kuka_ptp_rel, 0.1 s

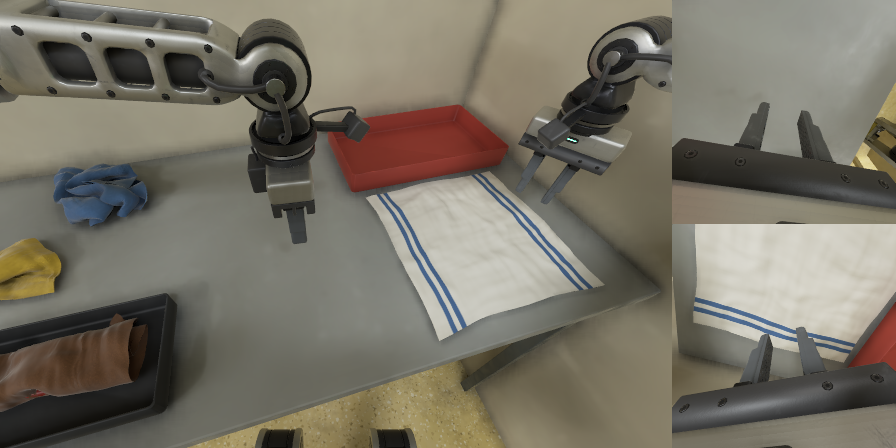R joints 106 57 -113 90 -81 81 -107, 479 -335 93, 0 0 -100, 69 73 0, 31. L joints 103 25 -101 107 -81 82 0, 390 55 109, 0 0 -100, -99 -17 0, 36. Torso joints 346. Base. Head 0 49. Camera 118 0 417, 66 0 -75, 0 -100 0

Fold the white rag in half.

R: PTP_REL {A1 -0.52, A2 0.11, A3 -0.13, A4 -0.73, A5 -0.10, A6 -0.42, A7 2.22}
L: PTP_REL {A1 -0.82, A2 -3.22, A3 0.01, A4 -2.81, A5 -0.24, A6 -0.33, A7 1.11}
L: GRIP(34.9)
